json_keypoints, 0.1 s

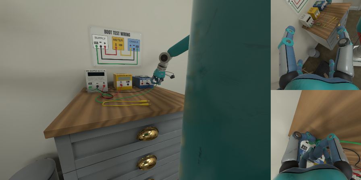R 357 -737 45, 38 -34 -86, 66 75 0, 7, tips 0 -10 111, 6 0 74, 0 11 112, -6 0 74. L 385 127 428, 26 -79 -55, -87 -45 23, 126, tips 0 73 123, 73 0 123, 0 -73 123, -73 0 123. Base. Head -58 13. Camera 127 -79 156, 52 -83 -23, -85 -53 0
{"right": {"points": [311.1, -696.4, 147.7, 348.2, -747.4, 44.6, 366.2, -726.7, 44.5], "thumb": [0.0, -10.3, 111.2], "index": [5.8, 0.0, 74.4], "middle": [0.0, 10.6, 111.5], "ring": [-5.9, 0.0, 74.0]}, "left": {"points": [353.0, 222.0, 493.9, 321.3, 94.3, 444.7, 447.8, 159.4, 411.2], "thumb": [0.0, 72.7, 123.1], "index": [72.8, 0.0, 123.1], "middle": [0.0, -72.8, 123.1], "ring": [-72.8, 0.0, 123.1]}, "base": [0.0, 0.0, 0.000], "head": [-1.011, 0.230]}

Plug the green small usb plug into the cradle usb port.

{"right": {"points": [315.9, -703.8, 144.3, 357.0, -750.2, 41.1, 369.3, -734.5, 40.8], "thumb": [0.0, -2.5, 105.1], "index": [74.8, 0.0, 122.4], "middle": [0.0, -2.3, 102.0], "ring": [-74.4, 0.0, 122.0]}, "left": {"points": [352.9, 222.2, 493.9, 321.2, 94.4, 444.7, 447.7, 159.6, 411.3]}, "head": [-1.010, 0.230]}
